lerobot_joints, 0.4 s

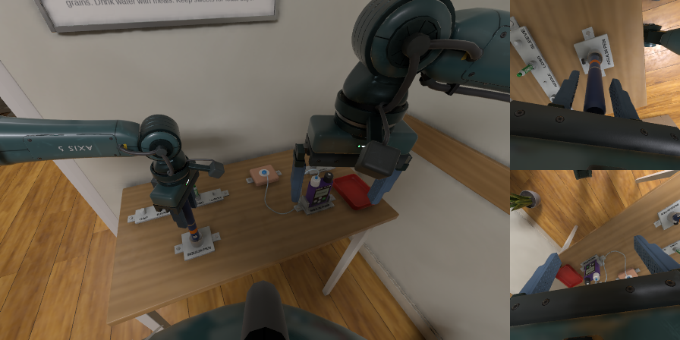R joints 106 39 -82 122 -70 98 -94, 334 -113 301, 0 0 -100, 0 100 0, 110. L joints 96 45 -105 114 -91 79 -29, 408 171 139, 0 0 -100, -99 14 0, 46. Torso joints 413. Base. Camera 113 3 547, 74 2 -67, 3 -100 0
{"right_j1.pos": 106.2, "right_j2.pos": 38.7, "right_j3.pos": -82.5, "right_j4.pos": 122.3, "right_j5.pos": -69.7, "right_j6.pos": 97.7, "right_j7.pos": -94.2, "right_grip.pos": 100, "left_j1.pos": 95.9, "left_j2.pos": 45.4, "left_j3.pos": -104.7, "left_j4.pos": 114.4, "left_j5.pos": -90.7, "left_j6.pos": 78.9, "left_j7.pos": -29.3, "left_grip.pos": 42, "t1.pos": 412.8, "forward.pos": 0.0, "left.pos": 0.0, "turn_left.pos": 0.0}

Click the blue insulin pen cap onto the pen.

{"right_j1.pos": 106.6, "right_j2.pos": 38.6, "right_j3.pos": -82.2, "right_j4.pos": 122.1, "right_j5.pos": -69.2, "right_j6.pos": 98.0, "right_j7.pos": -94.1, "right_grip.pos": 100, "left_j1.pos": 106.2, "left_j2.pos": 49.1, "left_j3.pos": -99.5, "left_j4.pos": 117.9, "left_j5.pos": -79.7, "left_j6.pos": 87.6, "left_j7.pos": -29.6, "left_grip.pos": 73, "t1.pos": 409.6, "forward.pos": -0.1, "left.pos": 0.1, "turn_left.pos": 0.0}
